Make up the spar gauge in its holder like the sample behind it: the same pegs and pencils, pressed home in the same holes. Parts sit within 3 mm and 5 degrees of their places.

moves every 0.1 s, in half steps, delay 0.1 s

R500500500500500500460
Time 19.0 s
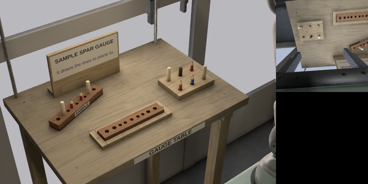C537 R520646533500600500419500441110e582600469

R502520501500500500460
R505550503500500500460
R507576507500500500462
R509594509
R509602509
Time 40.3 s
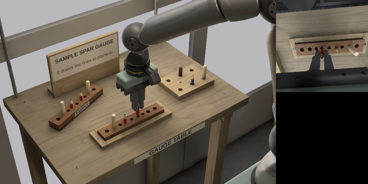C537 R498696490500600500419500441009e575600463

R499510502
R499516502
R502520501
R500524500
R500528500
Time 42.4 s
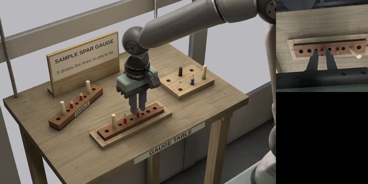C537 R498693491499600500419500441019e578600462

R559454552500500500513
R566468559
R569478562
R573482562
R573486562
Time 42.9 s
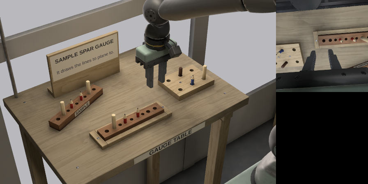C537 R515683506499600500419499441032e588598457

R572488564
R571492563
R572494564
R572496564
R572500564
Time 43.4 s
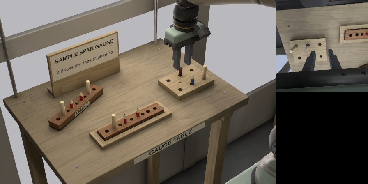C537 R535680524499600500419499441032e592597457

R572508561
R568522559
R547548544
R520582520
R503584502
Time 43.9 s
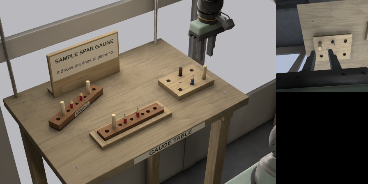C537 R552688538499600500419499441032e590598464

R498556499
R498526499
hold
R500500500
hold
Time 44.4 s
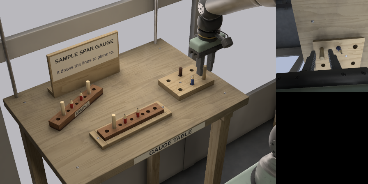C537 R552699538500600500419500441032e588599466

hold
R500500500500500500468
hold
hold
hold
hold
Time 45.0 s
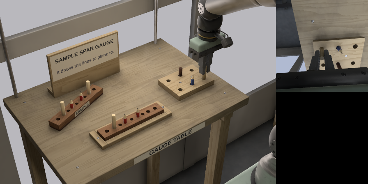C537 R552699538500600500419500441011e588599466

hold
R500468500
R495438497
R475426477
R450426457
R438442443
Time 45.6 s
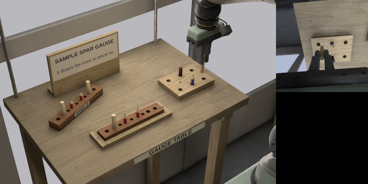C537 R546683533500600500419500441011e592598460

R431464435
R424482431
R423496430
R421506431
R421512431
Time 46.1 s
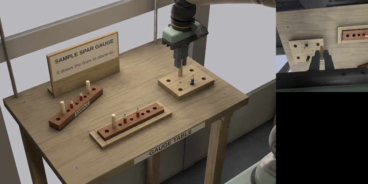C537 R525679514500600500419500441011e591597456

R424524431
R429536437
R436542442
R445544450
R468538472500500500500
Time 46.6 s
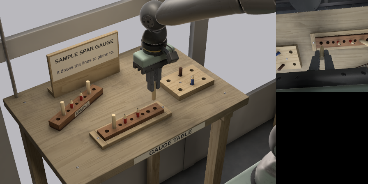C537 R506688497500600500419500441011e583599460

R491528491
R501514498
hold
hold
R499504502
R499510502
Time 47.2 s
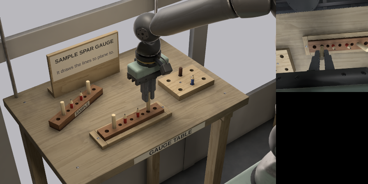C537 R505692496500600500419500441011e581599461

R499516502
R500520500
R500524500
R500528500
R501526498
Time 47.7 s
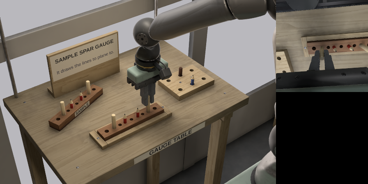C537 R505697496500600500419500441011e579600463

R503524500
R503520500
hold
R500512500
R500506500
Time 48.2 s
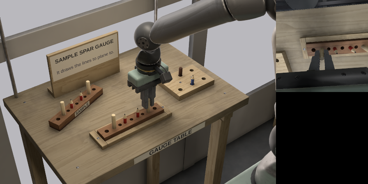C537 R505699496499600500419500441011e579600463

R500504500
hold
hold
R500504500500500500510
hold
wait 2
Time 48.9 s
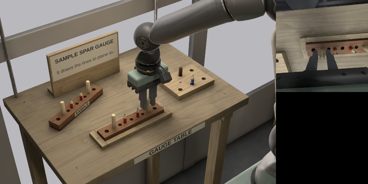C537 R505699496500600500419500441021e579600463

R500486500
R500460500
R500438500
R500424500
R500426500498500499540
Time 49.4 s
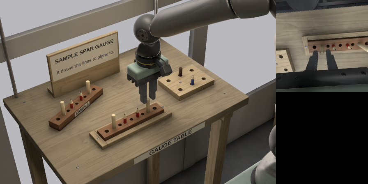C537 R505689496500600500419500441021e583599460

R500438500498500499540
R500460500500500500540
R500482500500500500540
R500496500500500500540
R499502502500500500514
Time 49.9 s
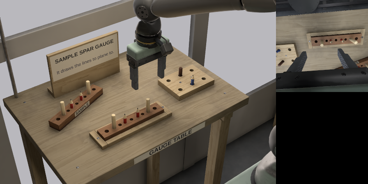C537 R505677496500600500419500441105e585598458

hold
R500500500
hold
hold
hold
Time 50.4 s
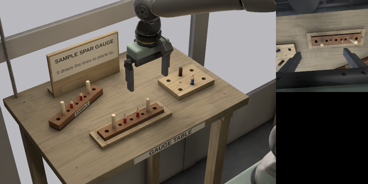C537 R505677496500600500419500441110e585598458

hold
hold
hold
hold
hold
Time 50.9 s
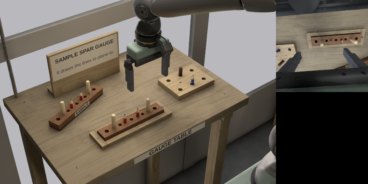C537 R505677496500600500419500441110e585598458

hold
hold
hold
hold
hold
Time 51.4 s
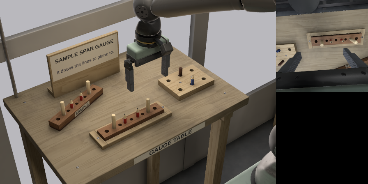C537 R505677496500600500419500441110e585598458

done
